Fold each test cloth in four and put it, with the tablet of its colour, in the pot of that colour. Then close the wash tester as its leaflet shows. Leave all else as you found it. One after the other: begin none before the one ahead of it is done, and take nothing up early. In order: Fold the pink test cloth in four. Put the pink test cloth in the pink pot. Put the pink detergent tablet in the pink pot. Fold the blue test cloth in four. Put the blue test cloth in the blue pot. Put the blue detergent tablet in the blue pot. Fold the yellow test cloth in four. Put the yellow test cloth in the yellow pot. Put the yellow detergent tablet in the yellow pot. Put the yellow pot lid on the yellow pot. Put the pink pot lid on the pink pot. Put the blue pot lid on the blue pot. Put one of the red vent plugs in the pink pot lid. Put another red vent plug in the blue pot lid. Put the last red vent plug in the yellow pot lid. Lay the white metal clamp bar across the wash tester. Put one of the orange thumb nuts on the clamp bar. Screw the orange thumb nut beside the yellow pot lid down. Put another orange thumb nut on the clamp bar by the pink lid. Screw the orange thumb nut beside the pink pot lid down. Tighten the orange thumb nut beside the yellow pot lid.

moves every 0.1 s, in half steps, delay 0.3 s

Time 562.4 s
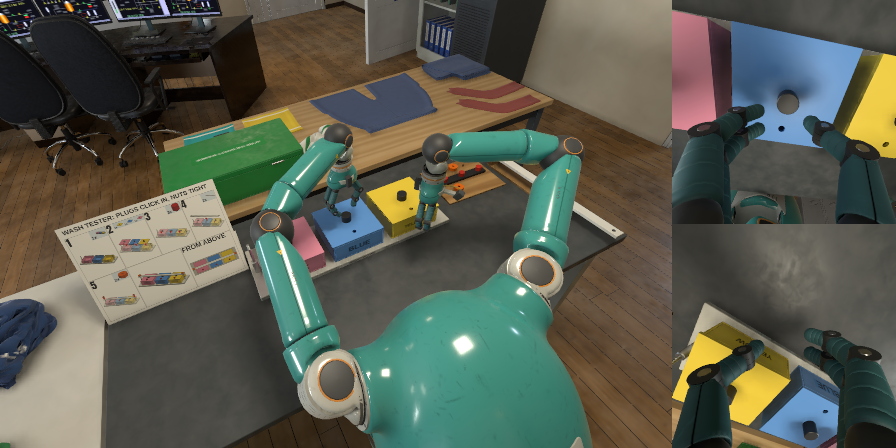C546 R558673421500600500451500413044t500469645i512530647m488530646e632627419 L497670435500600500583500556044t500531646i512470647m488470647e458627373

R556490545500512500500 L463492442498468500500i500499500
R552492547500512498500t500501500 L459494438498468500500t500502500i500499500m500499500
R548492548500512498500t500501500 L455496434498466500500t500501500m500499500
R546494548502512498500t500500501 L453496434498466500500t500501500i500499500m500498500
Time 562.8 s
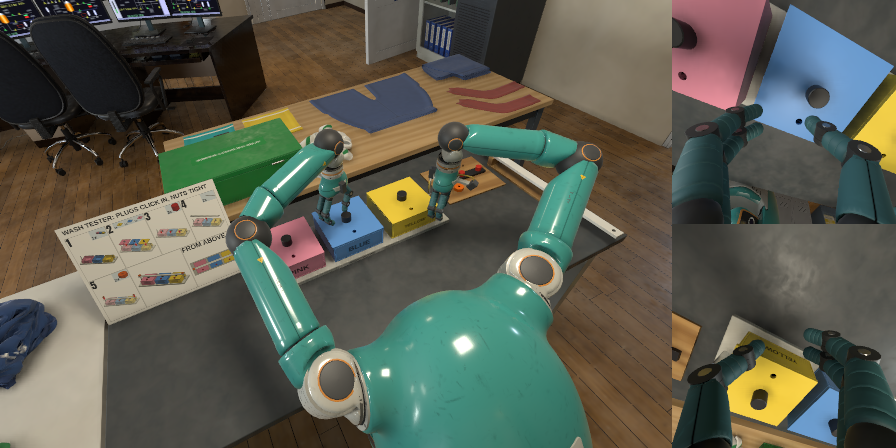C546 R570671430499600500444499417042t500470645i512529647m488529646e641629413 L490668424500600501566500575047t500532646i512468647m488469647e446625365

R542496548502512500500t500499500 L453496436498468500500i500499500e447488439
R540498550500512500500t500501500 L451496436500468500500t500501500i500498500
R536498550500512498500t500501499i500499500m500499500 L451496440500468500500
R532500550502512498500m500499500 L453498444498468498500t500502500m500499500
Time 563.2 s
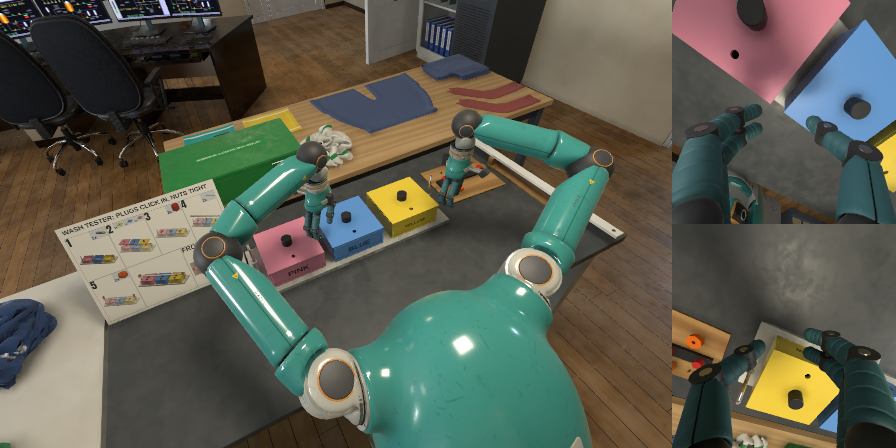C546 R580669441500600500437500423042t500470646i512529647m488529646e645631410 L479667410500600500545500589049t500533646i512468647m488467647e433623353

R530500551502512500500 L456498452498466500500
R528502551500514500500 L458500458498466500500i500499500m500499500
R525504557500514498500t500504499i500497499m500497499 L460502462498468500500m500499500
R521504563502514498500t500499500i500499500m500500501e481498515 L460504462498468500500t500501500i500499500m500499500
